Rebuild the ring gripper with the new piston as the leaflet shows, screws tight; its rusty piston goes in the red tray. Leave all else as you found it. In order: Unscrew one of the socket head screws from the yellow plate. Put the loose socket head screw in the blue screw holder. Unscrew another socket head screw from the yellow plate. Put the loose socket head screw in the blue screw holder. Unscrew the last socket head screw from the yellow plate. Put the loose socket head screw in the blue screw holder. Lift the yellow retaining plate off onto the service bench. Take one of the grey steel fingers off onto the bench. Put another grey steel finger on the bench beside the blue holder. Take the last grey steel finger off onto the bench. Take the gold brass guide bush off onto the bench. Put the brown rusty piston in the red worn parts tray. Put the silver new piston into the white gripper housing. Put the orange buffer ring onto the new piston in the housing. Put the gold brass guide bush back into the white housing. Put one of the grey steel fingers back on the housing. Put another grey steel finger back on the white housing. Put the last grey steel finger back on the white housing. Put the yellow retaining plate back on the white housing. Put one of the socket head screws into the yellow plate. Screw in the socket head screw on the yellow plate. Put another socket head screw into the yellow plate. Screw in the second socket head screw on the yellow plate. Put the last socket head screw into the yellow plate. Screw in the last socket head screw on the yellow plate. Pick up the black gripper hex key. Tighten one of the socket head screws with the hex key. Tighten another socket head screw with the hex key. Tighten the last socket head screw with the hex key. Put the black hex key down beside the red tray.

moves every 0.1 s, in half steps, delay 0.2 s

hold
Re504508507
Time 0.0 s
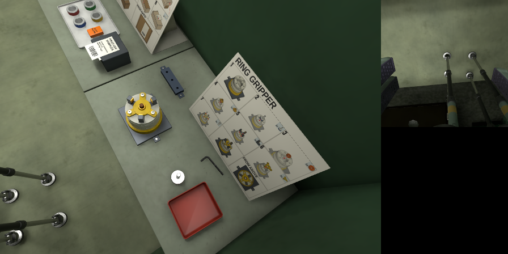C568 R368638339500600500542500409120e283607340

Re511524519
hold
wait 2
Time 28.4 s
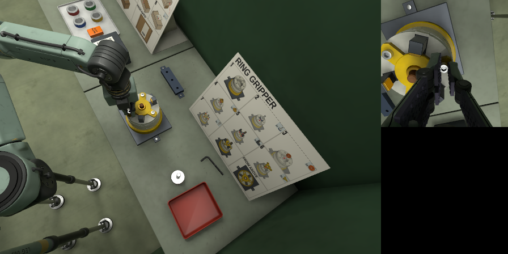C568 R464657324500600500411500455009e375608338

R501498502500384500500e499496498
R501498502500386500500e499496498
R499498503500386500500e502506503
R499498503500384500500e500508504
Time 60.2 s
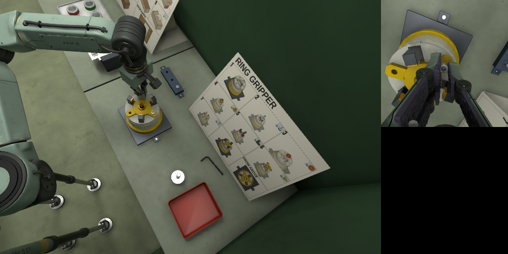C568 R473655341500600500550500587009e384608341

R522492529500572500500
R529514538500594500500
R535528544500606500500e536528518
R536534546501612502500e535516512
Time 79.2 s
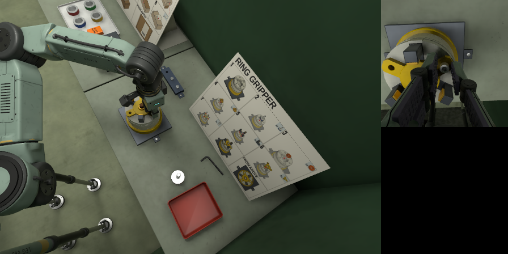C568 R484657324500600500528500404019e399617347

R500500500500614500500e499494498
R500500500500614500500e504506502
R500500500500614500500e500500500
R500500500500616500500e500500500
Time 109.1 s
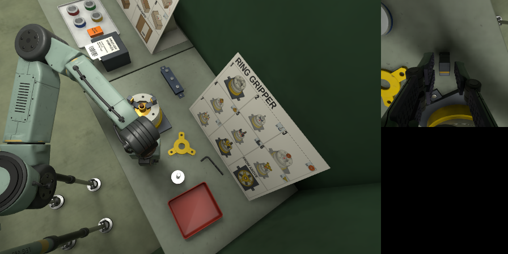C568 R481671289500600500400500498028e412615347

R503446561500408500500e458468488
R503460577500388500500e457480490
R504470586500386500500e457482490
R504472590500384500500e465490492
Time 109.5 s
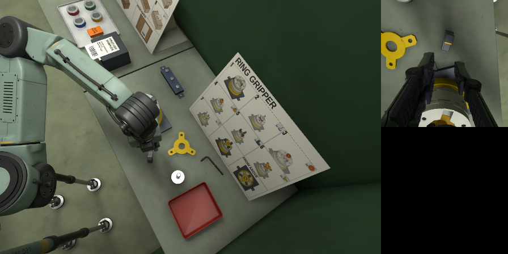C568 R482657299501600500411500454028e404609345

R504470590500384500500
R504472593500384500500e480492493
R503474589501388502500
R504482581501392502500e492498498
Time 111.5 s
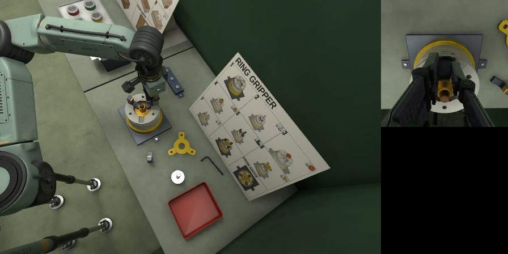C568 R484657336500600500551500414016e395611344

hold
R500486500
R500462500e504478491
R506446503e512470488
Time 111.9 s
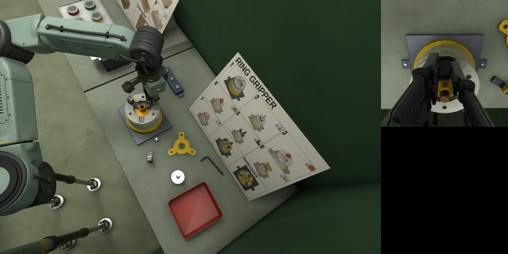C568 R484656336500600500551500414016e395610344

R517444506e524472490
R534462515
R553494522
R566526529
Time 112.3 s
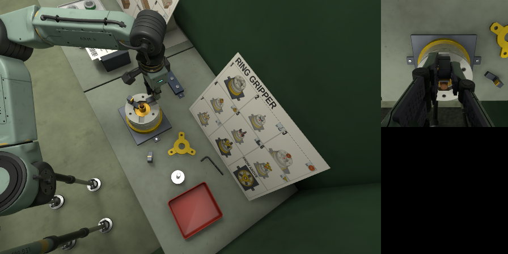C568 R488646337500600499551499414016e399605343

R571552530e564522511
R562568526502500499500e553528511
R542578520e530534512
R522582510e513536513
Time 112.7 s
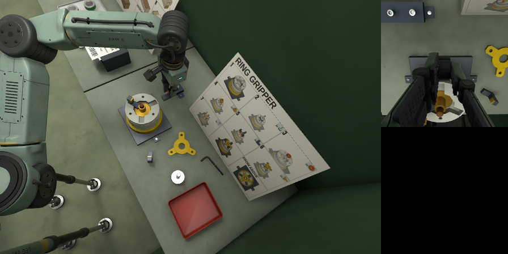C568 R502655343499600499551500414016e413610345

R506582503e501536513
R500570500e495534512
R500552500e498526508
R500530500e498512504
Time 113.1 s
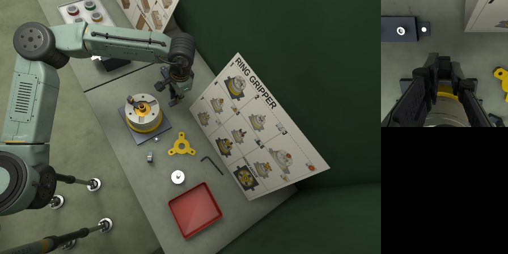C568 R504672345500600500551500414016e414617347

hold
hold
hold
R500500500
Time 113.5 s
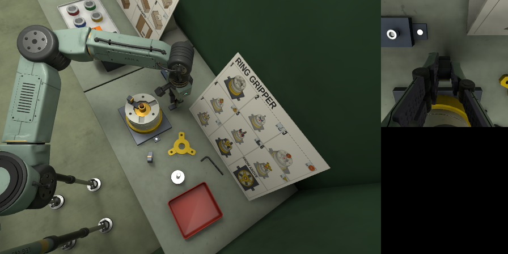C568 R504676345500600500551500414016e414619348

R500504500
R500508500
R500510500
R500510500
R500510500
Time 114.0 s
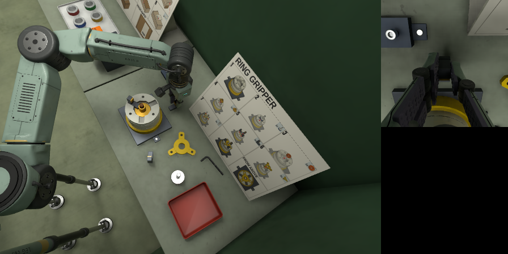C568 R504677345500600500551500414016e414620348

R500510500
R500508500
R500506500
R500500500
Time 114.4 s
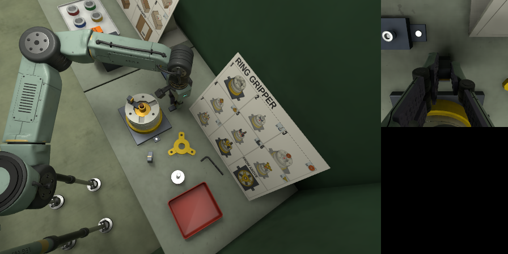C568 R504679345500600500551500414016e414621349

hold
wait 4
R500500500500500500512
hold
hold
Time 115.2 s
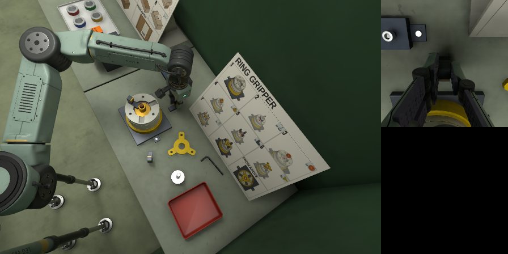C568 R504679345500600500551500414016e414621349

hold
hold
hold
R500488500
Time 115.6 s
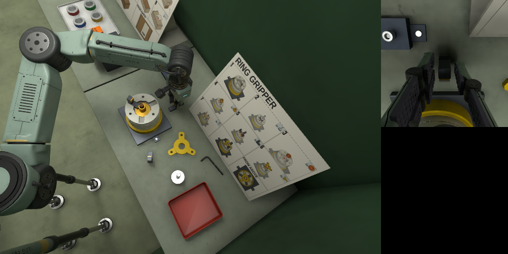C568 R504679345500600500551500414028e414621349

R500466500
R498442501
R497424499e502462487
R491422496500494500500e496458486
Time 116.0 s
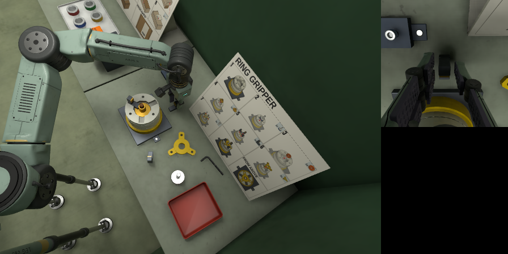C568 R504674345500600500551500414028e414618348

R478426494500480500500e485458486
R464440493500454500500
R452458489500422500500e457482493
R441470486498400501500e445486493
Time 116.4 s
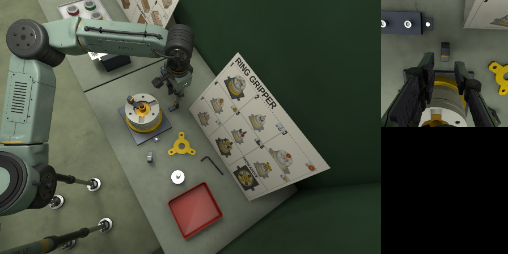C568 R501658344501600500561500420028e410609345

R434478486498394501500e439494494
R428480484498394501500e433490488
R427482483498392501500e431498489
R424482482498388501500e435508492
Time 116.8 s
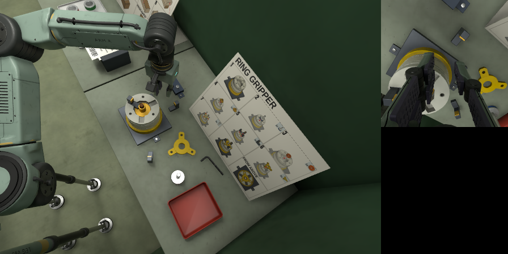C568 R488652341501600500598499481028e397607343

R425482484498390501500e436510489
R429486486498394501500e439502483
R441496486498404501500e444498480
R454512490498424501500e456510489
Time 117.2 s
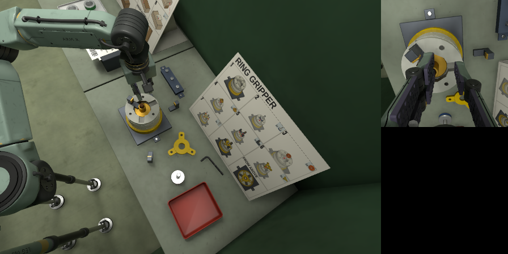C568 R472648337501600501581499558028e382608340

R474530495498462501500
R489542497
R496544498
R500532500
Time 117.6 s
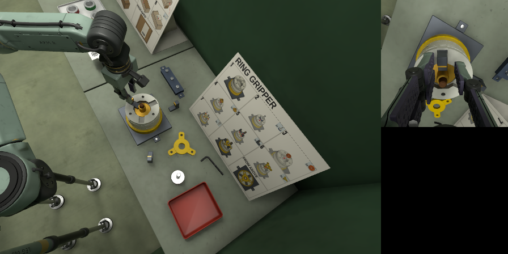C568 R464651336501600500548499588028e375611339

hold
R500504500
hold
hold
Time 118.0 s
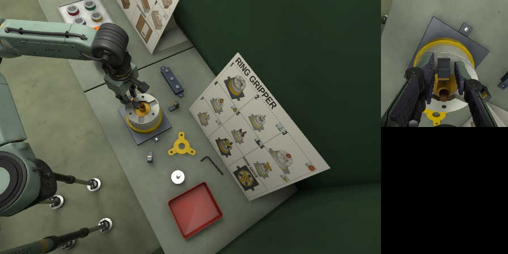C568 R463657335500600500548500587028e375613340

R500500500500500500472
hold
hold
hold
hold
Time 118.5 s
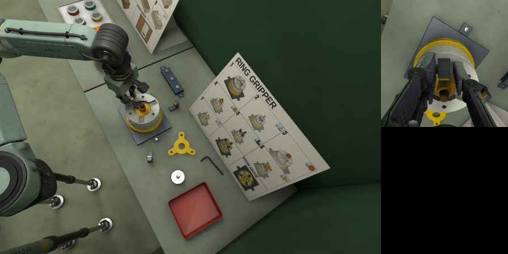C568 R463657335500600500548500588017e375613340

hold
hold
hold
R501488502
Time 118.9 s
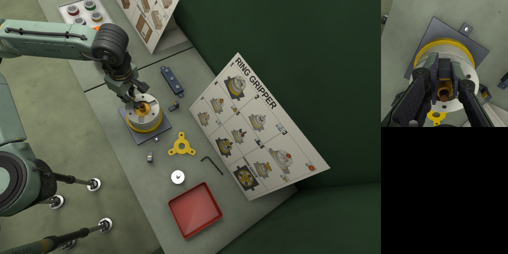C568 R463657335500600500548500587016e375613340

R499462503
R494444506
R484444512
R468466524
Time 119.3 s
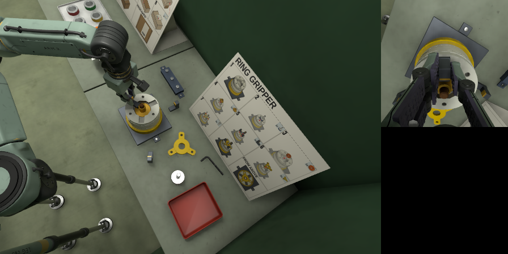C568 R463652336500600500548500587016e375611339

R451500536
R438530548e441512474
R426550555e429510463
R426560552e435526469
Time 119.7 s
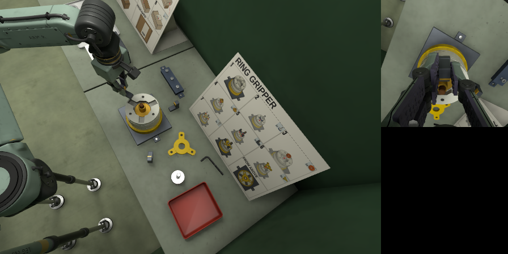C568 R455648342501600500549500587016e366612335

R443568541e449542481
R465570527e467542491
R480574514e480540498
R491568505e487534501
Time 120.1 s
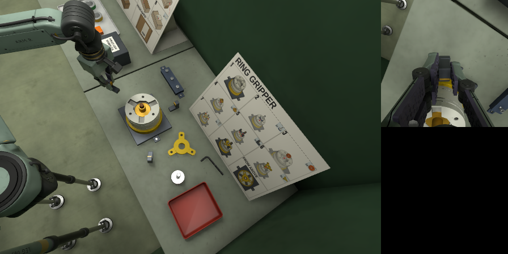C568 R441662352500600500548500588016e355620330

R498554501e492526502
R500536500
hold
R500502500
